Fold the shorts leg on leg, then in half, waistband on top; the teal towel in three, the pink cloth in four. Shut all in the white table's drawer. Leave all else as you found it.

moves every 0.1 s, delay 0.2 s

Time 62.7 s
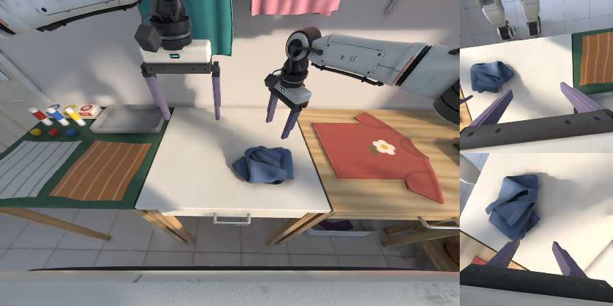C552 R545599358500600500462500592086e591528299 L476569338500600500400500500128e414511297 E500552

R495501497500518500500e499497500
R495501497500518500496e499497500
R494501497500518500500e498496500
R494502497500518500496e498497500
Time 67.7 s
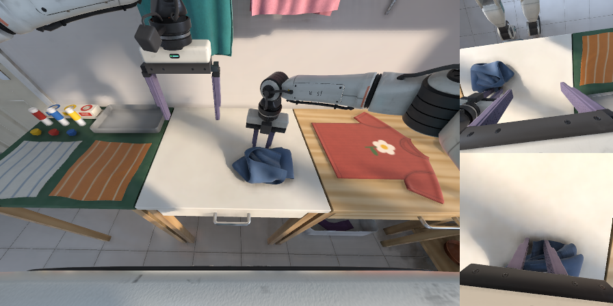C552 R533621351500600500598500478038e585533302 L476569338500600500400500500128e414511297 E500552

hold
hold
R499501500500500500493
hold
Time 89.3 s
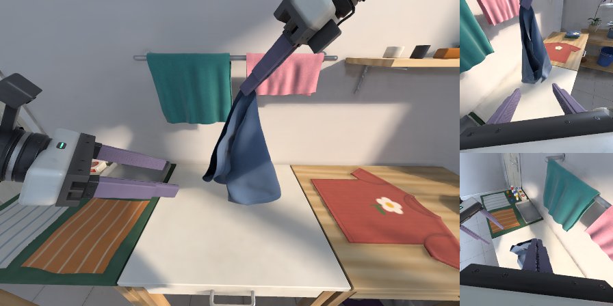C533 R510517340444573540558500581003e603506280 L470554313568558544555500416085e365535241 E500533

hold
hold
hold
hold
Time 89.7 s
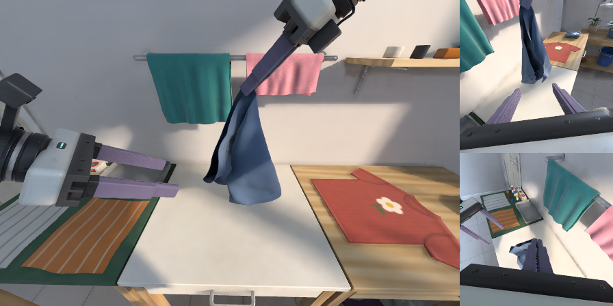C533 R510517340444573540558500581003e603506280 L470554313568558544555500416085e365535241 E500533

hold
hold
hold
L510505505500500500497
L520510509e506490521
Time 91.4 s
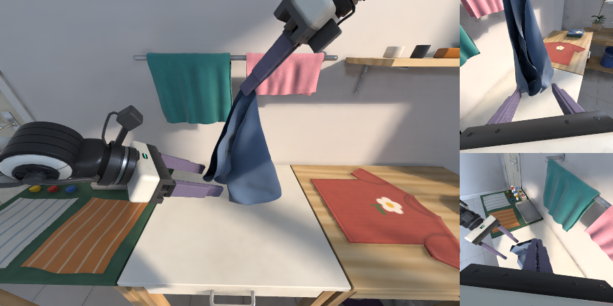C533 R510517340445573540558500581003e603506280 L491566323568558544554500416082e376529265 E500533

L507504504
L504503502
L502501501
hold
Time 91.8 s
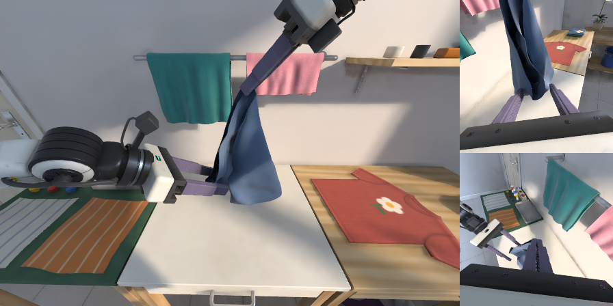C533 R510517340445573540558500581003e603506280 L495568325568559544554500416070e378529269 E500533

L500500500
L500500500501500500486e500497499
hold
hold
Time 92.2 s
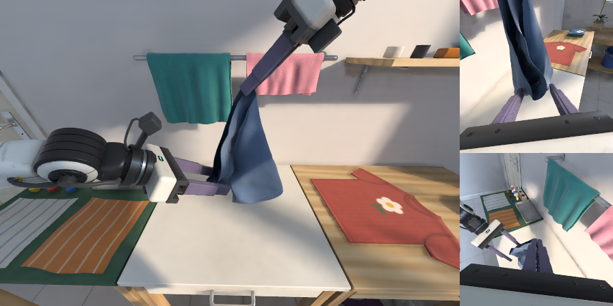C533 R510517340444573540558500581003e603506280 L495569325568558544555500416070e379529270 E500533

hold
L500500500499500500490
L500500500499500500490
L500500500500500500496
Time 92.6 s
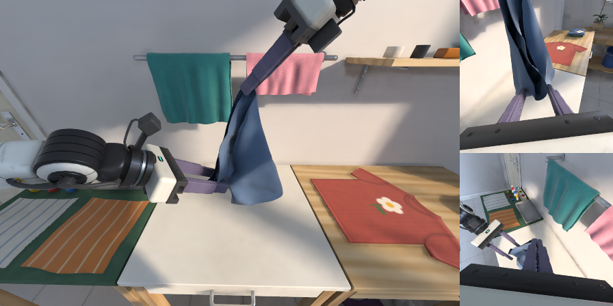C533 R510517340444573540558500581003e603506280 L495568325568558545555501416056e379528269 E500533

hold
hold
hold
L500500500500500500490
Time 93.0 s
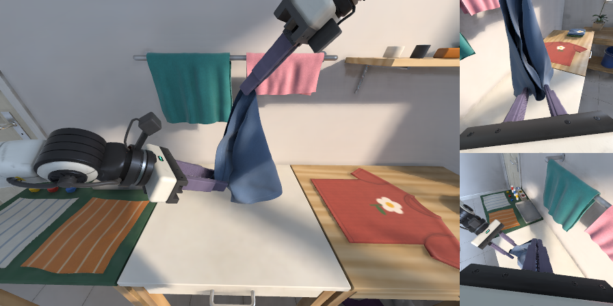C533 R510517340444573540558500581003e603506280 L495568325568558544555500416042e379528269 E500533

L500500500500500500490
L500500500500500500496
hold
hold
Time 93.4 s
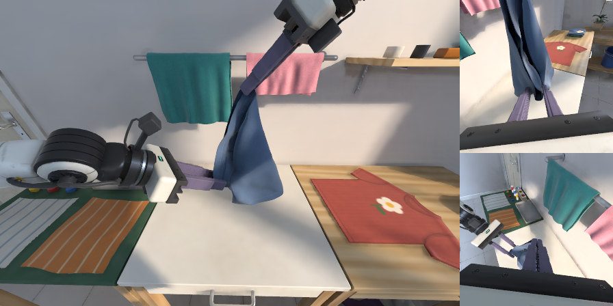C533 R510517340445573540558500581003e603506280 L495568325568558544555500416032e379528269 E500533

hold
L500500500500500500490
L500500500500500500490
L500500500500500500495
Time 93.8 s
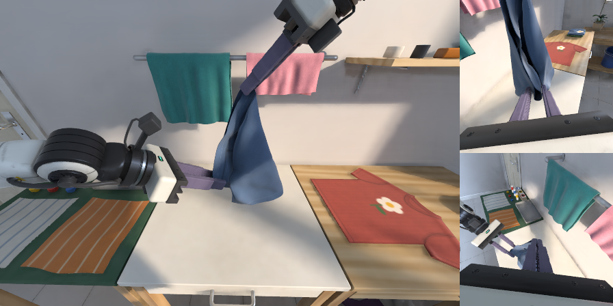C533 R510517340445573540558500581003e603506280 L495568325568558544555500416028e379528269 E500533

hold
hold
hold
L500500500500500500493
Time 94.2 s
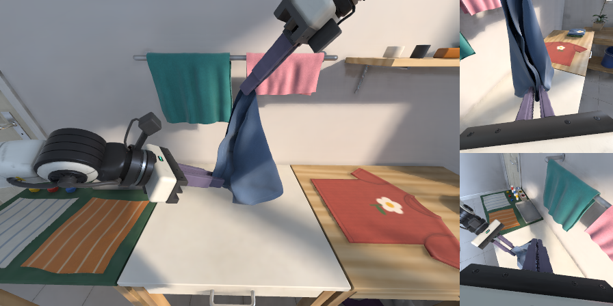C533 R510517340445573540558500581003e603506280 L495568325568558544555500416013e379528269 E500533

L500500500500500500493
hold
hold
hold
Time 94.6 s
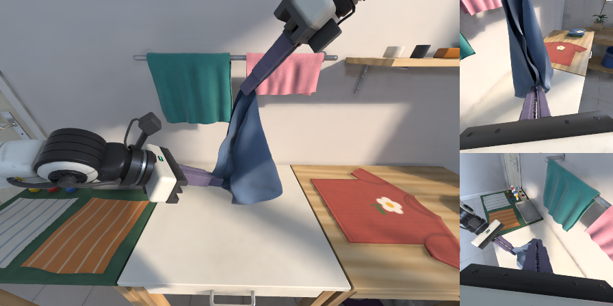C533 R510517340445573540558500581003e603506280 L495569325568558544555500416004e379528269 E500533

hold
hold
hold
hold
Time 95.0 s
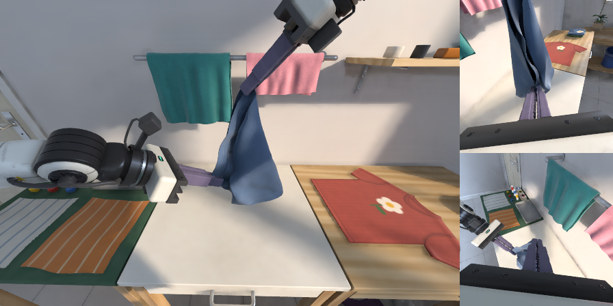C533 R510517340445573540558500581003e603506280 L495569325568558544555500416004e379528270 E500533

hold
hold
hold
hold
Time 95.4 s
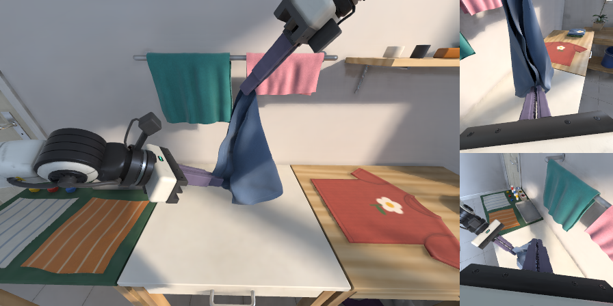C533 R510517340445573540558500581003e603506280 L495569325568558544555500416004e379528270 E500533

hold
hold
hold
hold
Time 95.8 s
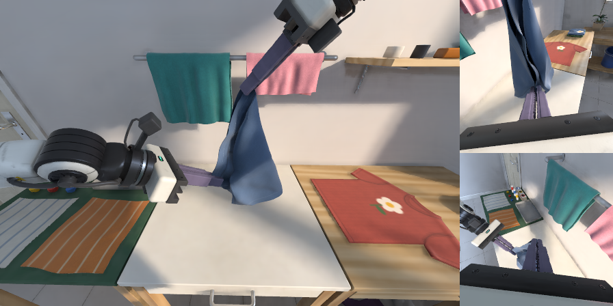C533 R510517340445573540558500581003e603506280 L495569325568558544555500416004e379528270 E500533

hold
hold
hold
hold
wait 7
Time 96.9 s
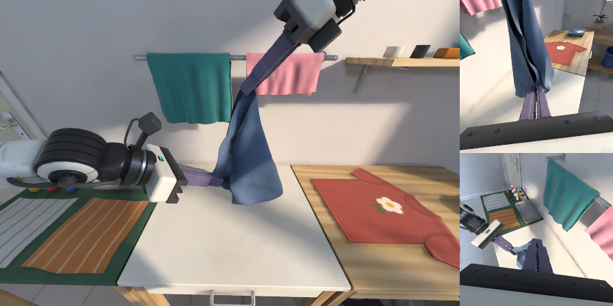C533 R510517340445573540558500581003e603506280 L495569325568558544555500416004e379528269 E500533

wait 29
R501500501 L501500499
R503500502501499500500 L503499498498499500500
R505500503 L505499498497499500500
R506501504500498500500 L507499497497498500500
R507502505501498499500 L508499496496497500500
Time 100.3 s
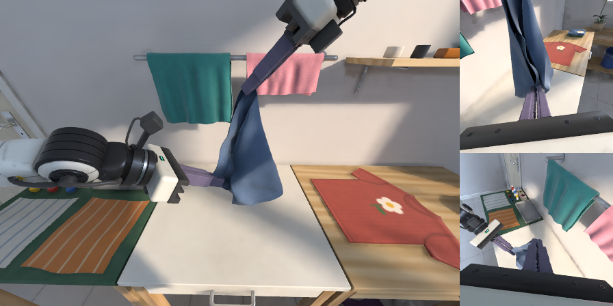C533 R511517341444573540558500582003e603506280 L496568325568559544555499416004e379528270 E500533

R508502506501498499500 L509498496495497500500
R510502507501497500500 L510497496495497499500
R511502508501496500500 L512497495494497499500
R512502509501496500500 L514497494493497500500
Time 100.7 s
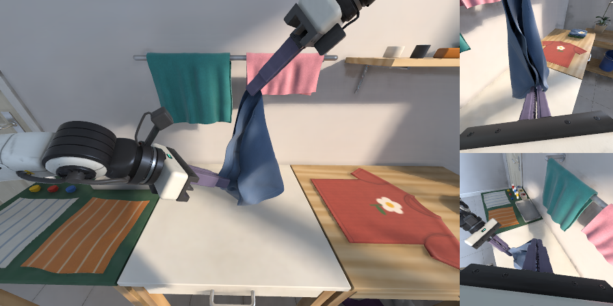C533 R514517343444573538555498584003e604507280 L500568323566562542558493419004e382526274 E500533

R513503509501496500500 L515497494492496500500
R514504510502496499500 L516497494492495500500
R514505510502495499500 L518495493491495500500e519486513
R515505510502495499500 L519494493491495499500e520485512
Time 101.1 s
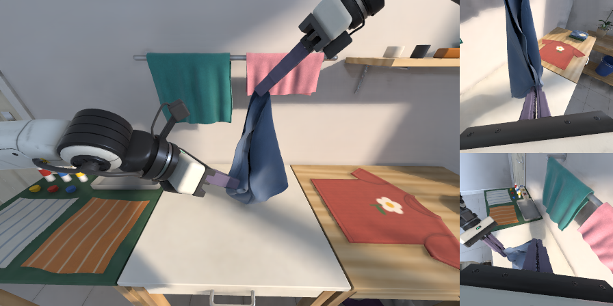C533 R520519347441573536549497587003e606510281 L506566321564566539563484424004e388523279 E500533

R516505511502495500500 L520495493490495499500
R516506511502495500500 L520494493490495500500
R516507511502494499500 L521493493489494500500
R517508511502494499500 L522492493489494499500
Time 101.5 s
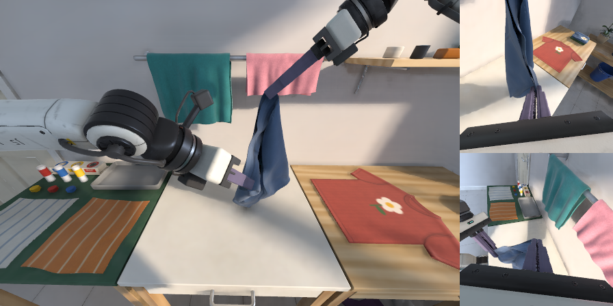C533 R527521352439572533542494590003e608514281 L514564318562571534568473432004e397517284 E500533

R516508511502494499500 L522492494490494499500
R517508510502494499500 L523492494490494500500
R517509509502494499500 L524491494489494499500
R517509510502495499500 L523490495489494499500
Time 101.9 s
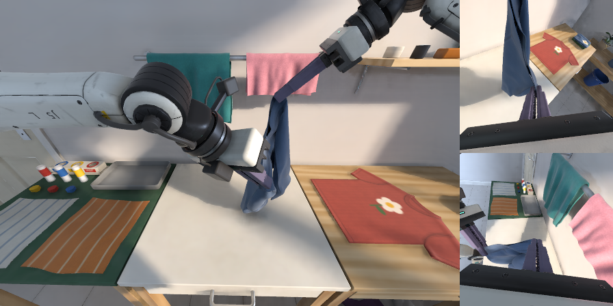C533 R534525357437572529533491594003e608517282 L524561315559576528574463444004e408513289 E500533

R516509509502494499500 L523490495489495499500
R515509508502494499500 L523490495489495499500
R515510508502495499500 L522490496490494500500
R515509507502495499500 L522490497490494500500
